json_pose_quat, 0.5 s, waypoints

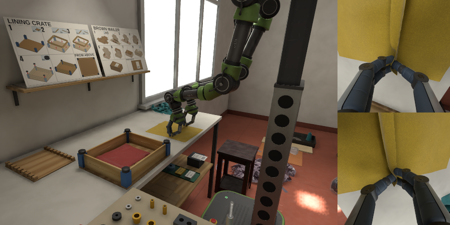R 456 -28 22, 28 0 -96, 96 1 28, 0, tips 0 -3 146, 12 8 147, -12 7 147. L 450 172 22, 27 0 -96, -96 -1 -27, 0, tips 0 4 145, 12 -6 147, -12 -7 147. Base. Camera -158 1223 553, 49 -81 -31, -85 -52 2
{"right": {"position": [0.456, -0.028, 0.022], "rotation": [0.098, 0.695, 0.705, 0.099], "gripper": 0.000, "thumb": [0.000, -0.003, 0.146], "index": [0.012, 0.008, 0.147], "middle": [-0.012, 0.007, 0.147]}, "left": {"position": [0.450, 0.172, 0.022], "rotation": [0.099, -0.704, 0.697, -0.097], "gripper": 0.000, "thumb": [0.000, 0.004, 0.145], "index": [0.012, -0.006, 0.147], "middle": [-0.012, -0.007, 0.147]}, "base": [0.000, 0.000, 0.000]}

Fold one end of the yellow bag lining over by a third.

{"right": {"position": [0.468, -0.028, 0.031], "rotation": [0.101, 0.695, 0.705, 0.103], "gripper": 0.021, "thumb": [0.000, -0.021, 0.145], "index": [0.012, 0.018, 0.147], "middle": [-0.012, 0.019, 0.147]}, "left": {"position": [0.462, 0.173, 0.030], "rotation": [0.103, -0.703, 0.696, -0.101], "gripper": 0.020, "thumb": [0.000, 0.020, 0.146], "index": [0.012, -0.018, 0.146], "middle": [-0.012, -0.017, 0.146]}}
